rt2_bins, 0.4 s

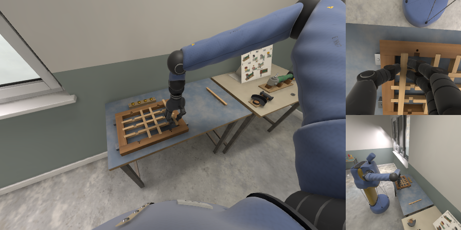R 603 -62 89, -1 2 -100, -31 95 2, 9, tips 0 -16 176, 15 16 177, -15 16 178. Base. Head -5 47. Camera 136 -10 643, 67 -6 -74, -8 -100 0

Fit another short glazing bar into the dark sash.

0 125 155 119 128 128 128 255 128 128 128 128 128 128 128 128 128 128 128 128 128 128
